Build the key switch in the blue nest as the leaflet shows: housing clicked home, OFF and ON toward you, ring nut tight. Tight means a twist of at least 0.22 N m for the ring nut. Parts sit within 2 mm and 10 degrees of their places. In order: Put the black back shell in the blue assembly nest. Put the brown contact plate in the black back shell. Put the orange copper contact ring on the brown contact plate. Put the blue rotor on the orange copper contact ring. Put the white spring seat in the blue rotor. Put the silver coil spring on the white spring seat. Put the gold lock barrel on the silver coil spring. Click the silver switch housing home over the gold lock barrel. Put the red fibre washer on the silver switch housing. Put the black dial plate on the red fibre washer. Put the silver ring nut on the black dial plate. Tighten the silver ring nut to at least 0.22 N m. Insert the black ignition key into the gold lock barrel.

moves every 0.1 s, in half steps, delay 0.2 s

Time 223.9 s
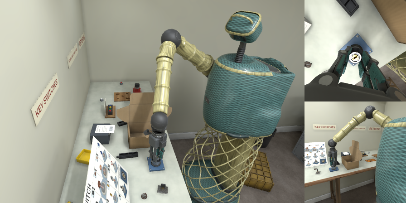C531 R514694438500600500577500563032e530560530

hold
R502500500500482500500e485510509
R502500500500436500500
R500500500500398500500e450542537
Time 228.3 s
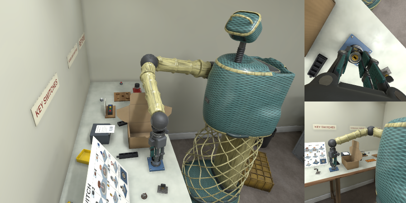C531 R515694438500600500535499406032e500604553

R500502500502604500500e507482493
R500502502500602500500
R500502502500604500500e509474491
R502502500502606500500
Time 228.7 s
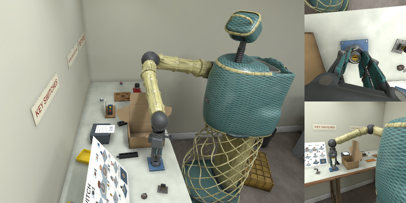C531 R514694438500600499461499408032e502598551

R502502500502608500500e513470485
R500502500502608498500e511476487
R500502502500608498500e513472485
R502504502500608500500e515468485
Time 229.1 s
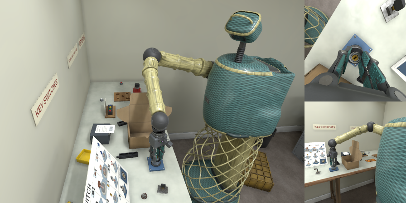C531 R514694438500600500407500464032e504592549

R502504500502608500500
R502504500502606498500e520466482
R500504500500606498500e520466484
R502504500500608500500e522464482
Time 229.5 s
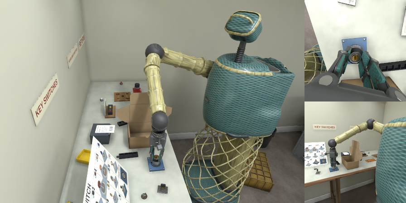C531 R514695438500600500409500542032e508584546

R502504500500608500500
R502504500500610500500e531458475
R500504500500612500500
R500504500500612500500e537458469
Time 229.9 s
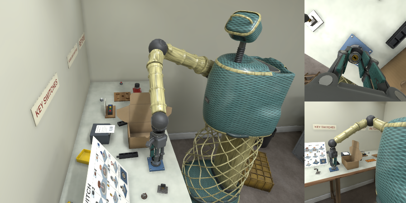C531 R514695439500600500458500591032e512578543

R500504500502612500500
R500504500502614500500e546456462
R500504500500614500500e548458462
R500504500500584502500
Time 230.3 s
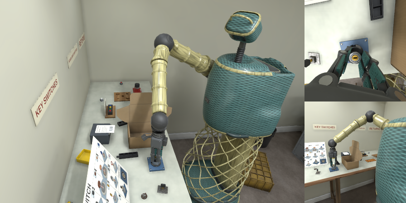C531 R514695438501600500539500592032e520568536

R500502500502536502510
R500502500502508502507
R500500500500498500500
R502498500500464500500e478516516
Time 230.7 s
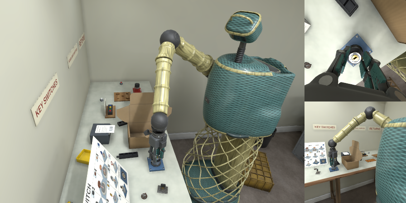C531 R514695438500600500578500563040e528562530

R502498500500418500500
R500500500500390500500e450544537
R498500500500382500500
R500500500500384500500e454550536
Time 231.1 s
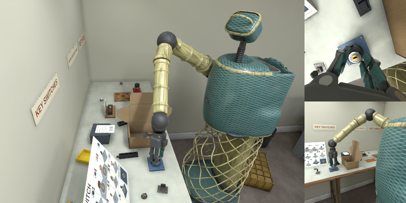C531 R515695439500600500547500588039e524565534

R502498500500386500500
R500500500500388500500e465546527
R500500500500392500500e467546525
R500500500500392500500
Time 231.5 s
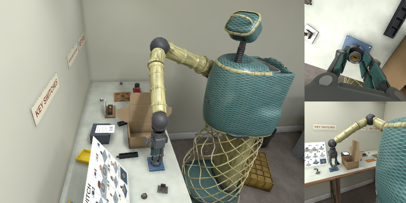C531 R514694439500600500454500589039e513577542

R500500500500392500500e476542518
R502500498500394500500
R502502500500394500500e481540514
R500500500500392500500
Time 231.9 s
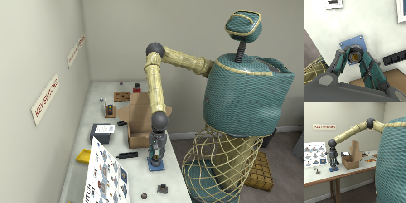C531 R514695439500600500408500538039e508584546

R500500500500392500500e483538514
R500498500500394500500
R502500500500394500500e487534511
R502500500500392500500
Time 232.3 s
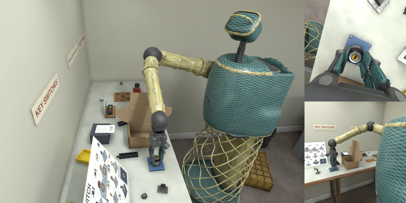C531 R514694439500600500408500460039e504592549

R500502500500394500500e489532509
R498500500500396500500
R500500500500396500500e491528507
R502498498500398500500
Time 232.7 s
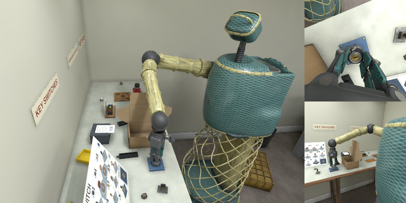C531 R514695439500600500473500404039e502600551

R502500500500398500500e493524505
R500500500500398500500e493524505
R500502500500396500500e493524507
R500500498498396500500e496518504
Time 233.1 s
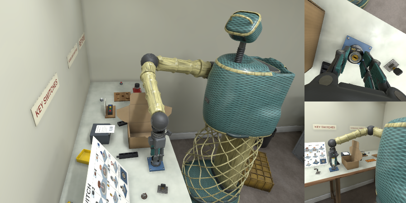C531 R515695439500600500547500412039e500605553

R502500500500398500500e495518506
R500500502500418500500
R500500500500456500500
hold
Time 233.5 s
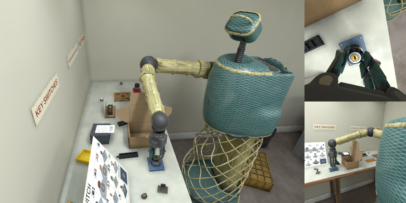C531 R515695439500600500593500464039e499608554

hold
hold
R500500500500502500485
hold
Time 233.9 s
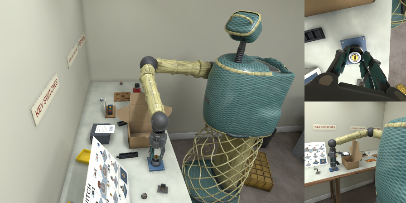C531 R515695438500600500595500469039e499608554

R500498500500500500500
hold
R500500500500520500500e500500500
R500502500500560500490e500498502
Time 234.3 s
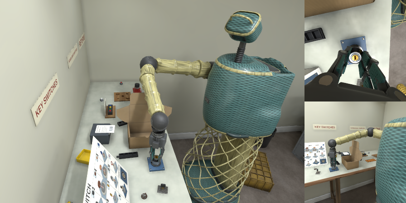C531 R514695438500600500595500469032e499608554

R500502500500590500500
R500502500500600500500e505482494
R500502500502602500500e505484494
R500502500502604500500e504484496
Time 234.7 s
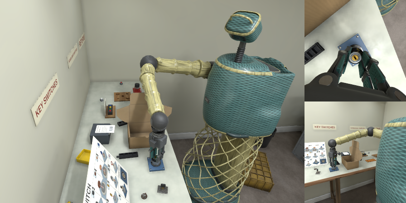C531 R514695438500600500570499429032e500607553

R502502502500604500500
R502502502502604502500e507478495
R502502500502602500500
R500502500502602500500e509476489
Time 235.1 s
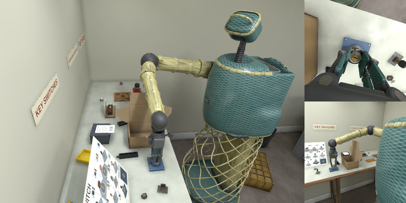C531 R514695438500600499501499400032e500603553

R500502500502604500500
R500504500502604500500e511474489
R502504502500606500500
R502504502500606500500e511472491
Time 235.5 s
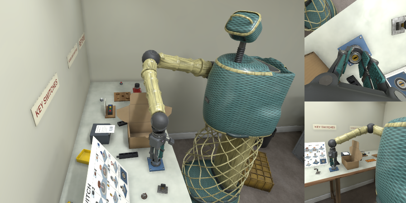C531 R514695438500600500431500428032e502597551

R500504500502606498500
R500504500502608498500e513474485
R502504500500608498500
R502504500500608500500e517466486
